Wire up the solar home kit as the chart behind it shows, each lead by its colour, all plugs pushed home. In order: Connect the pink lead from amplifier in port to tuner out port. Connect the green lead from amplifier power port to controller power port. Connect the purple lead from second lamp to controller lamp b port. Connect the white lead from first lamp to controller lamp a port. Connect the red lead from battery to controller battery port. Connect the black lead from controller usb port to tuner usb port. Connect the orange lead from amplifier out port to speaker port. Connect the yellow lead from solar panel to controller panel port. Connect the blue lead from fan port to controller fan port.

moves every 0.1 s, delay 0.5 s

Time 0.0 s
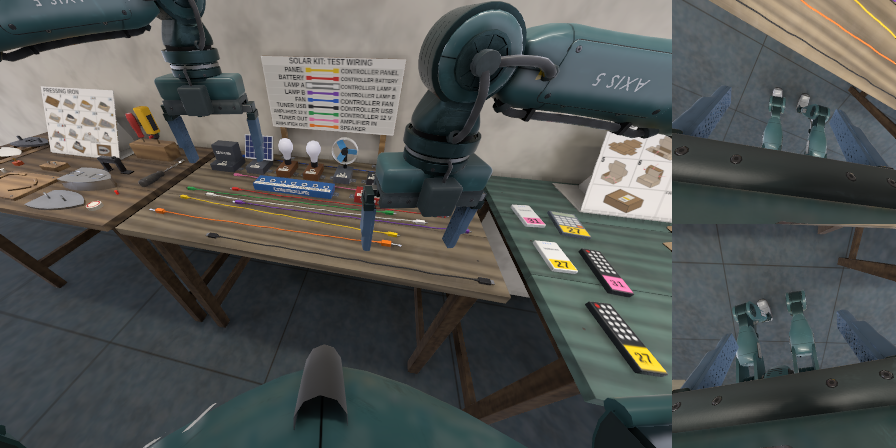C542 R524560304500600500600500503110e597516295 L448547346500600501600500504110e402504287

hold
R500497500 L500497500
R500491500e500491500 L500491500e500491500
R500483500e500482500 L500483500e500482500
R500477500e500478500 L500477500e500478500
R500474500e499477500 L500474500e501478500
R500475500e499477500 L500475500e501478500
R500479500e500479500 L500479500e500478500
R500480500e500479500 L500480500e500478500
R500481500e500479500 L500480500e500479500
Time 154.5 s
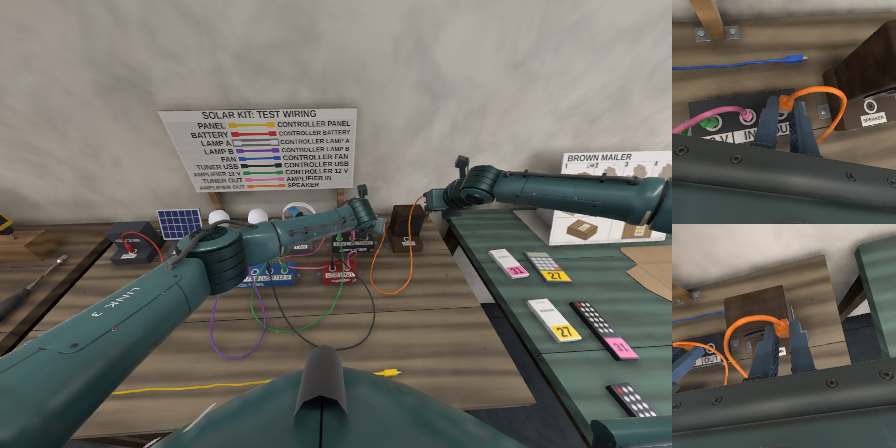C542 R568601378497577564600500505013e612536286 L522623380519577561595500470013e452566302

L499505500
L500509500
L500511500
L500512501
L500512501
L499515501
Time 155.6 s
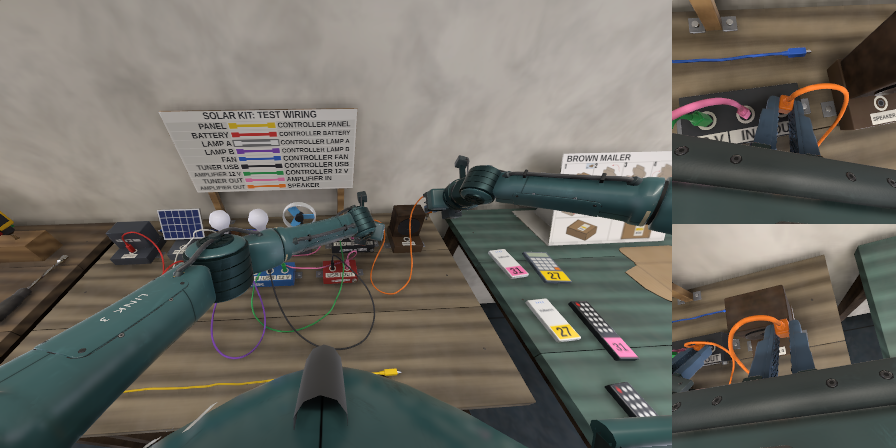C542 R568601378497577564600500505013e613536287 L522628380519576562595500470013e454569301

L499504500e502497502
L500502500
L500501500
L500500500
hold
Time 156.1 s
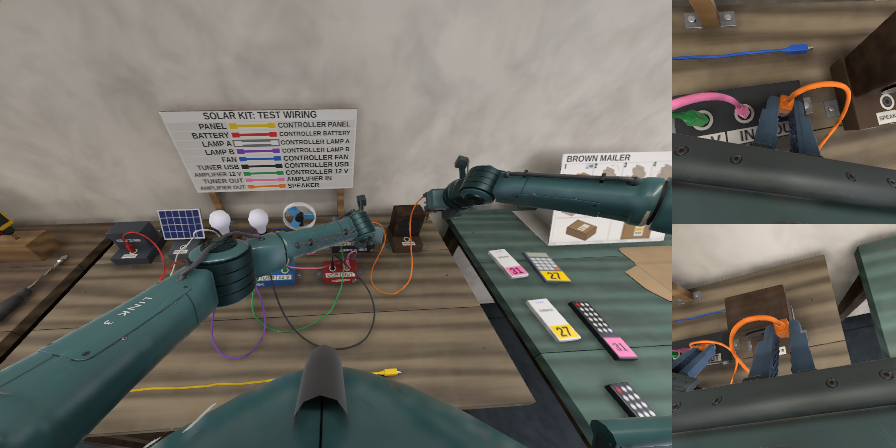C542 R568601378497577564600500505013e613536287 L522631380520576562595500470013e455570301

hold
L500500500499500500510
L500500500500500500509
L500500500
hold
R496500500 L499498499
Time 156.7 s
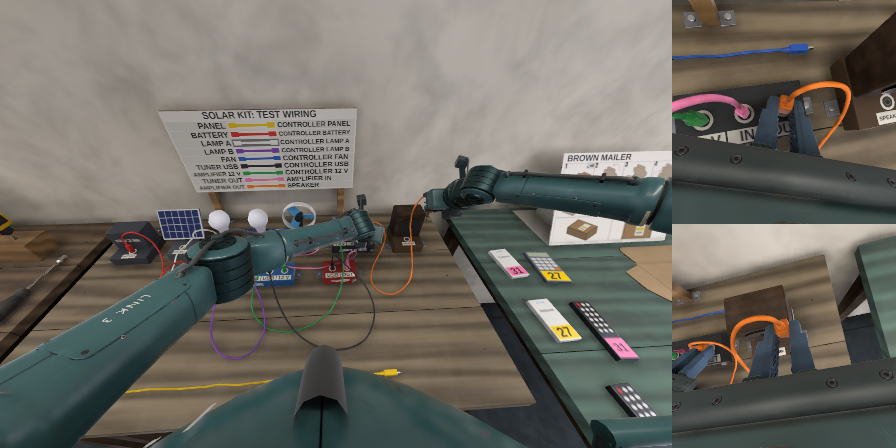C542 R568601378497577564600500505013e612536286 L522630380519576562595500470013e454569301

R489500500 L498493496
R481503500 L498486493
R475507500 L497480490
R479515500 L494476489
R488524499 L490473490
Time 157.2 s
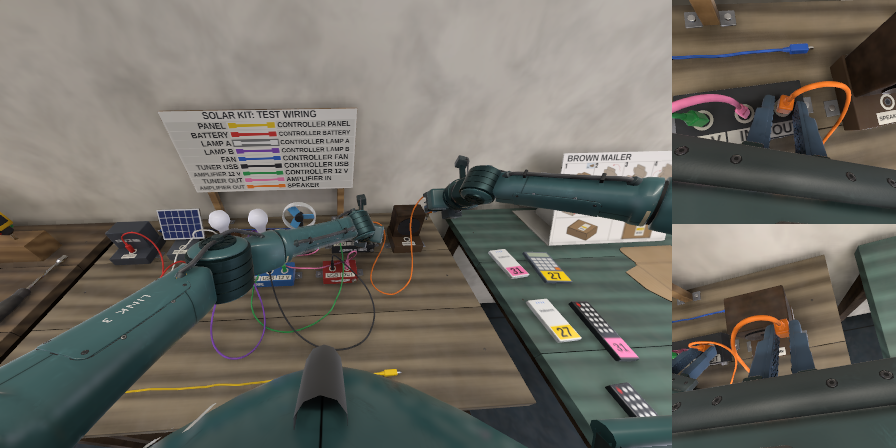C542 R568601378497577564600500505013e612536286 L522630380519576562595500470022e454569301

R495529499e494511506 L486471492
R499529500e494511505 L480471495e474484506
R499525500e495511504 L479474498
R500517500 L483481500
R500510500 L490488500
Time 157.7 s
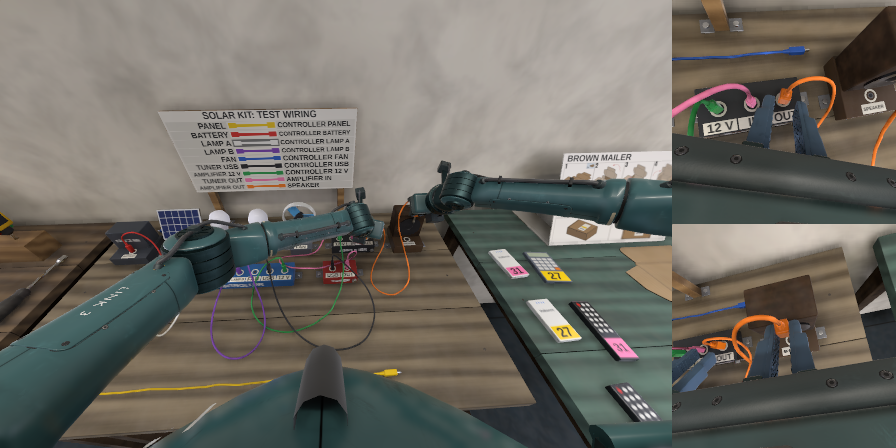C542 R558606378497577564600500505013e608538291 L520621375520576562595500470022e447566303

L496495500
hold
hold
R502504500
R503509501
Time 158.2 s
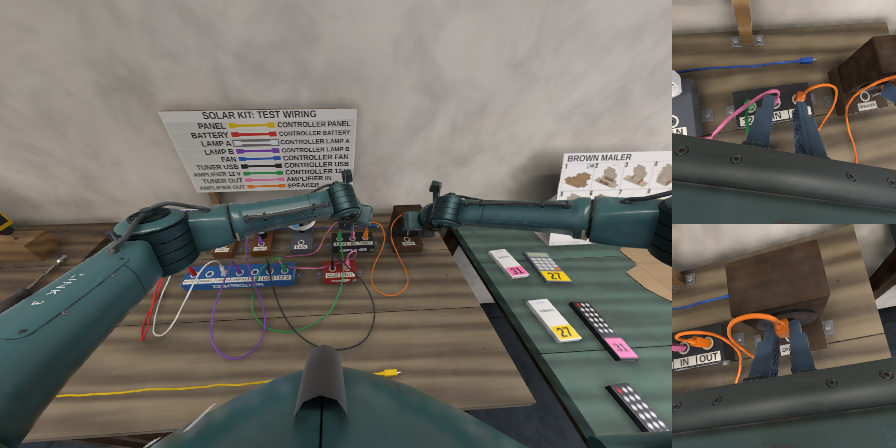C542 R558619378497577564600500505013e605544293 L511608373519576562595500470022e434560305

R502511501
R500510500
R500509500
R500507500
R500506499
hold
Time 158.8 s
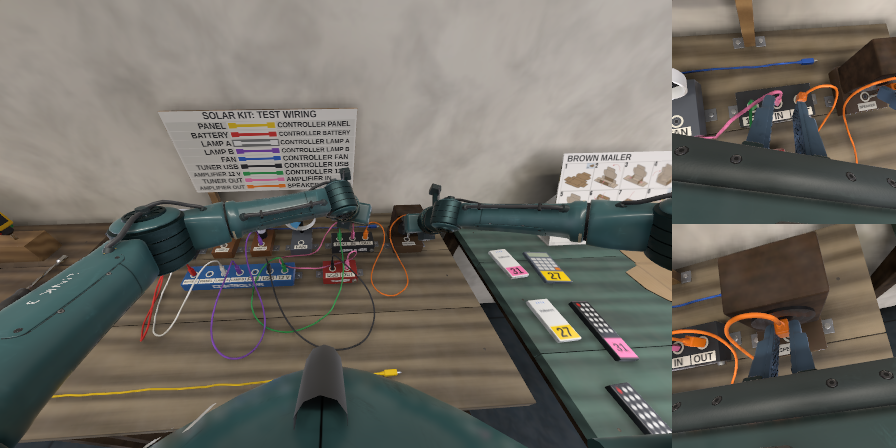C542 R558621378497577564600500505013e605546293 L510607373519576562595500470022e433559305

R500500499
hold
R500501499
R500504499
R500508500
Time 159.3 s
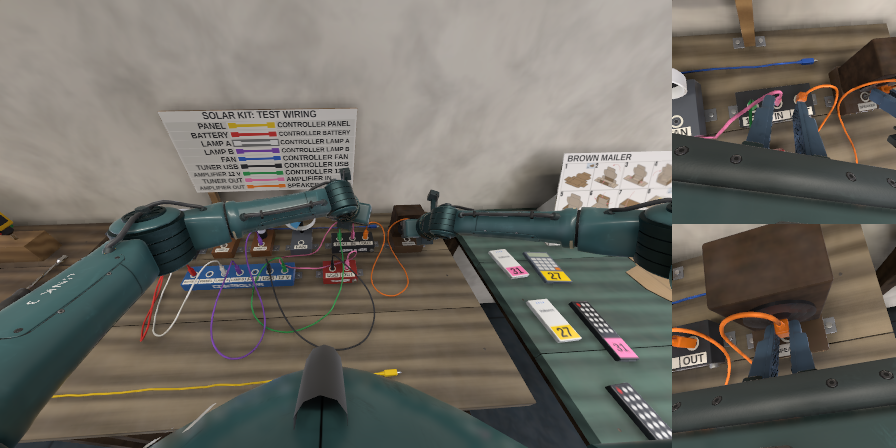C542 R558625378497576565600500505013e604548294 L510607373519576562595500470022e433559305

R500510500
R500512499
R500511499
R500514499
R500517500
R500518500
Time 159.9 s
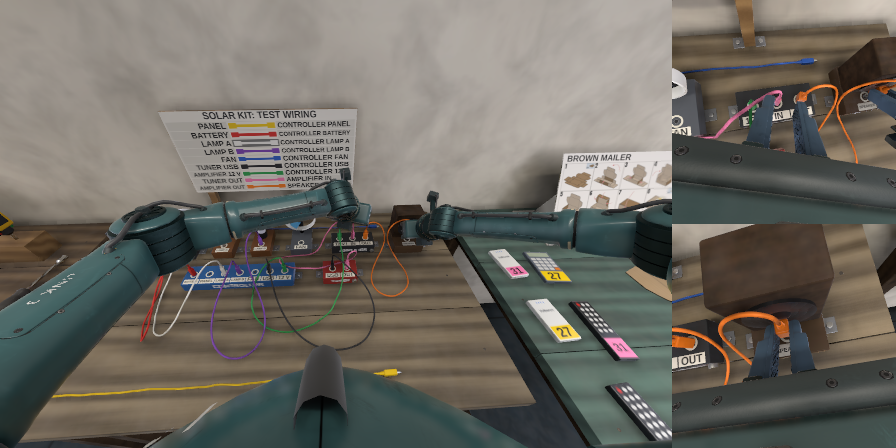C542 R558626378497576565600500505013e604549294 L510607373520576562595500470022e433559305

hold
hold
R500506499e498498502
R500503499e499496502
R500500500
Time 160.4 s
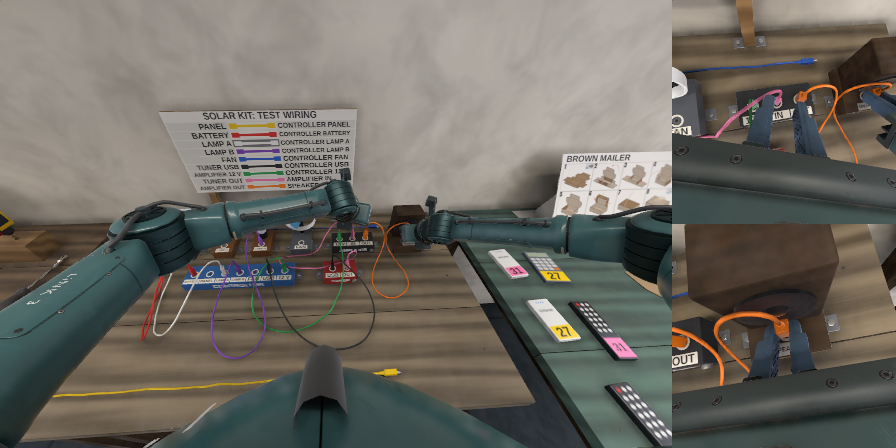C542 R558630379497576565600500505013e603552295 L510607373520576562595500470022e433559305

R499499500
hold
hold
R500499499500500501510
R500499499500500501509
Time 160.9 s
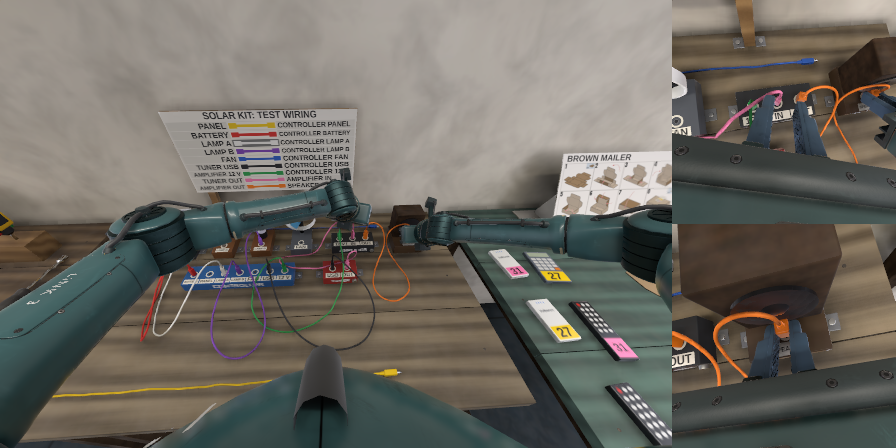C542 R558630378497576565600500505013e603551295 L510607373519576562595500470022e433559305

hold
R500499500
R500499500 L499500499499500501500
R500495498 L494499495498501502500
R501488494 L487498490497502503500
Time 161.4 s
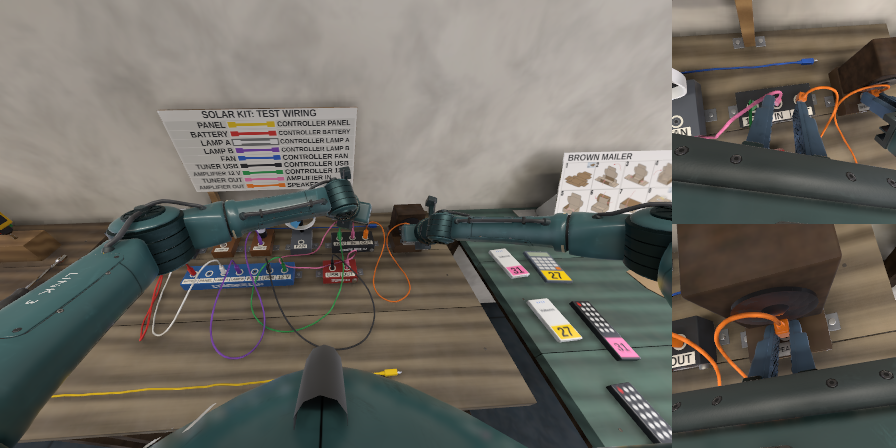C542 R558630378497576565600500505018e602550295 L510606373519576562595500470022e432559305

R501479489500500499500 L477497483496504505500
R501473485499499498500 L469496476494506507500
R501471482497496497500e512478491 L464496473493506509500e468487495
R501472479494494494500 L464496472493506510500e469484494
R501474478492492491500 L464496472493507509500
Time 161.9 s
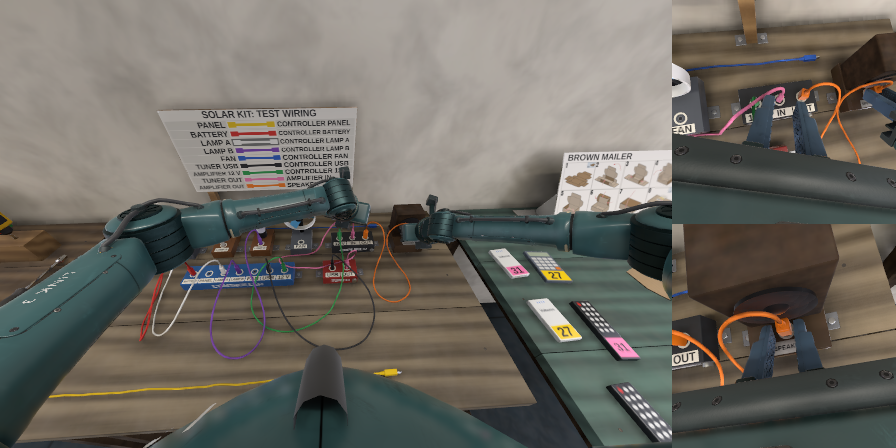C542 R558628377497576564600501505022e603550294 L508606372518578560595501469022e432558305

R501477476490490489500 L463496472492507509500
R501480475490490489500 L464496473492506509500
R500483473490489488500 L464496473492506510500
R500487471489489488500 L464496472493507510500
R500490470489490488500 L464495473493507509500
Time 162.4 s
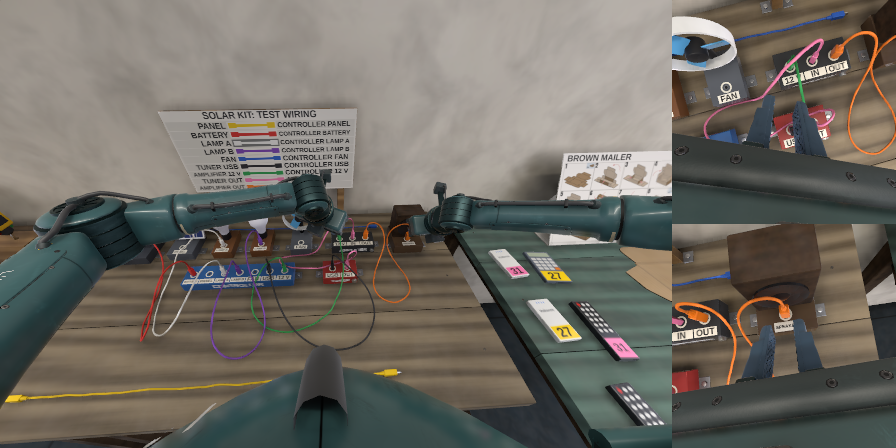C542 R558614368498580560599494511022e609541290 L491604358512586550590511459022e416554303

R501491469490490488500 L464496472492506509500
R500491468490489489500e499487499 L464496473492506509500e477488487
R500492469490489489500 L465496473493506509500
R500492471490490489500 L466495474493506509500
R500494477492493491500 L473497480494505507500
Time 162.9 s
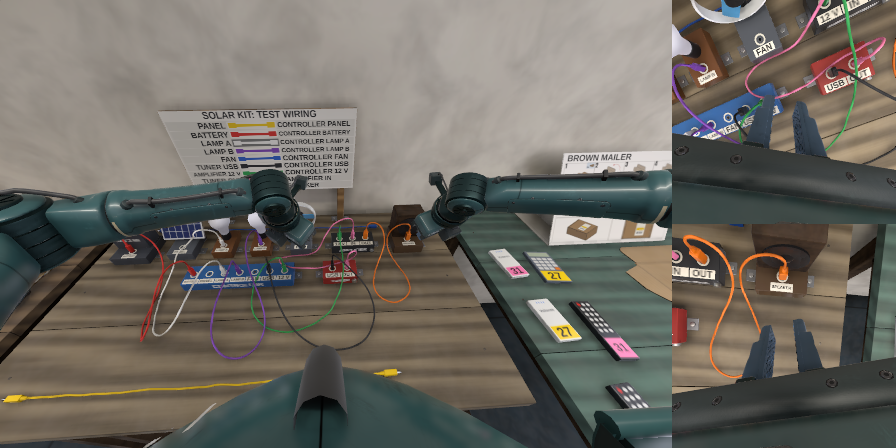C542 R558604353505590544592479533022e611532287 L472602344503593537582519446022e401548297

R500496484494495494500 L482498487496503505500
R500499492 L491499493498502503500
R500500498499499499500
R500500500
hold
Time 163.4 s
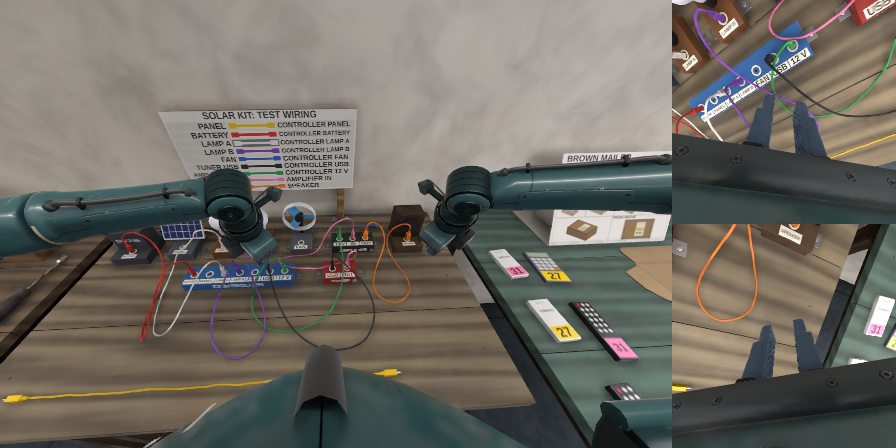C542 R558600337517594530578469554022e611526286 L453600330491596525572524434022e389544289

B500501500
B503505500
B507511500
B512519500
R499500501 B516525500
B519530500
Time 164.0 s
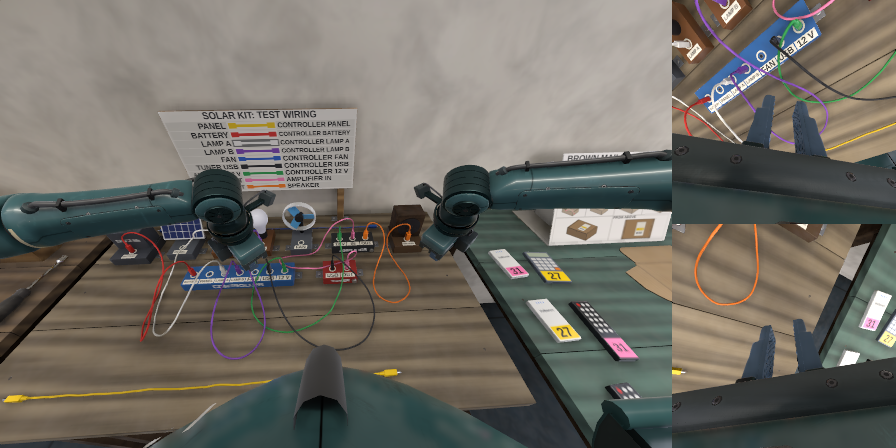C542 R558599334519594526575468558022e610525286 L449599327488597523569525432022e386543286

B520532501
B520532501
B519529500
B516524500
B512518500
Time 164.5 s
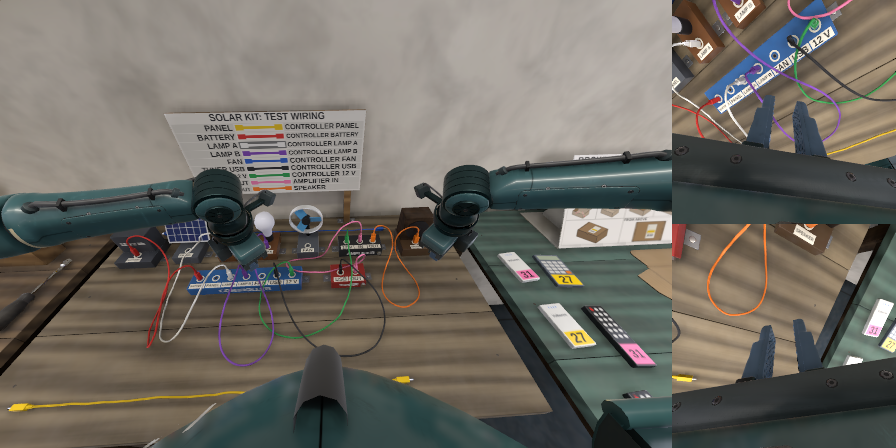C542 R558599334519594527575468558022e610525286 L449599327488597523569525432022e386543286

B507511500
hold
hold
hold
hold
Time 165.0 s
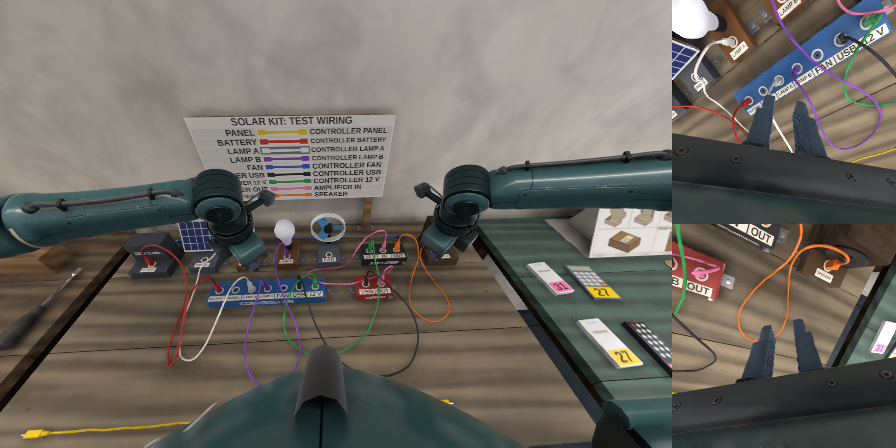C542 R558599334520594526575468558022e610525286 L450599327489597523569524432022e387543286

hold
hold
hold
R499503494498498498503 L494503494498501502503
R497506487496496496500 L486506487497503504500
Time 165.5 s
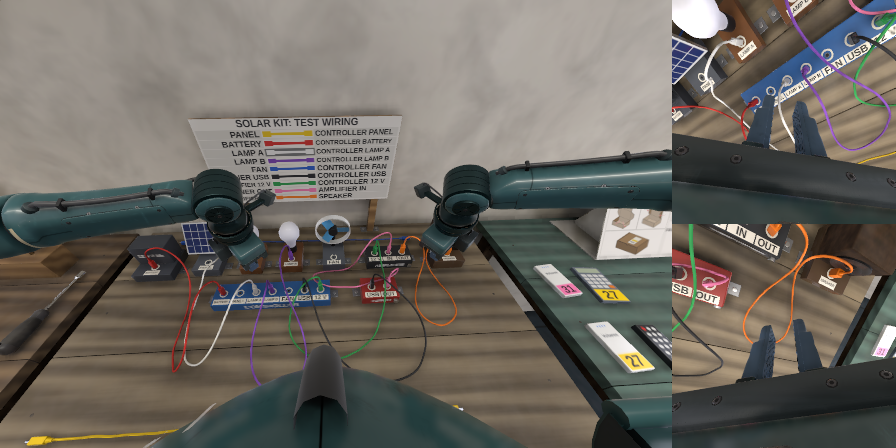C542 R558599334519594526575468558022e610525286 L449599327488597523569525432022e386543286

R494510478494493493500 L476510477495505507500
R493512471492491491500 L467513471493507510500
R492513468491490489500 L462514469491508511500
R492512467490490489500 L460513470491508511500
R492511465490490489500e477498518 L458512471491508511500
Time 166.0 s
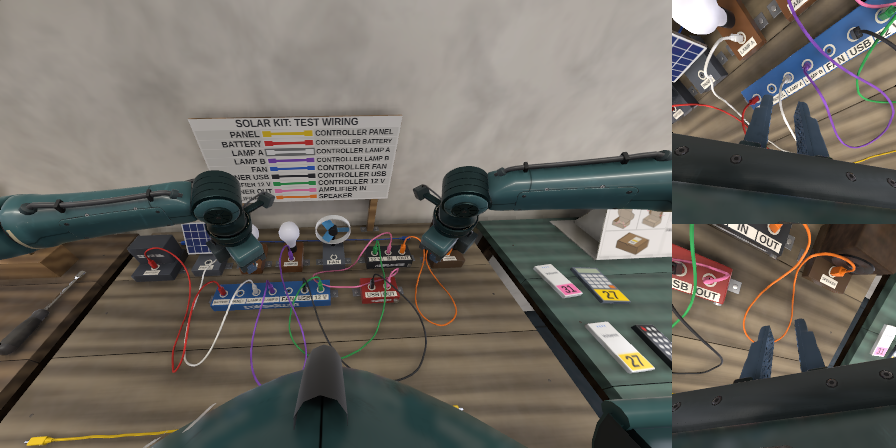C542 R558600332521595525573468560025e610525287 L448600325487597522568525431025e386543286

R492509465490490489500 L456510473491508511500
R491508465490490489500 L455509474491508512500
R491509465490490489500 L456510474491508512500
R491509465490490489500 L456510475491508511500e487499472
R491508465490490489500 L456510474491508511500e488498471
